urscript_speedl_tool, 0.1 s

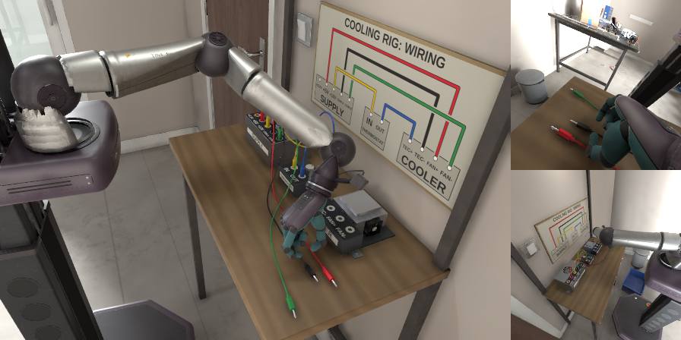R 112 629 566, 15 94 -29, -89 1 -45, 12, tips 17 28 106, 17 66 108, 6 44 74, -10 40 66, -22 39 59. Base. Camera 660, 0 58 81, 100 0 0

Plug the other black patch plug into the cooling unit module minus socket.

speedl(in_tool([0.039, 0.026, 0.093, 0.00, 0.00, 0.00]), a=5)
rq_move(223)
set_thumb([0.000, 0.000, 0.000])
set_index([0.000, 0.000, 0.000])
set_middle([0.000, 0.000, 0.000])
set_ring([0.000, 0.000, 0.000])
set_little([0.000, 0.000, 0.000])
set_base([0.000, 0.000, 0.00])
